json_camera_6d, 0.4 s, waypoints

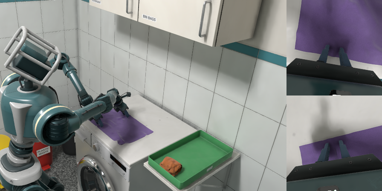R -116 124 1905, 34 64 69, 62 39 -68, 31. L -272 175 1784, 25 70 67, 66 39 -65, 32. Base. Camera 1854, 6 -89 -46
{"right": {"position": [-0.116, 0.124, 1.905], "rotation": [0.706, -0.657, 0.265, 0.622, 0.395, -0.677], "gripper": 0.031}, "left": {"position": [-0.272, 0.175, 1.784], "rotation": [0.710, -0.605, 0.361, 0.658, 0.386, -0.647], "gripper": 0.032}, "base": [0.000, 0.000, 0.000]}

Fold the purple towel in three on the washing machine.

{"right": {"position": [-0.119, 0.126, 1.905], "rotation": [0.708, -0.653, 0.268, 0.622, 0.396, -0.676], "gripper": 0.016}, "left": {"position": [-0.276, 0.180, 1.785], "rotation": [0.712, -0.601, 0.362, 0.657, 0.390, -0.645], "gripper": 0.019}, "base": [0.000, 0.000, 0.000]}
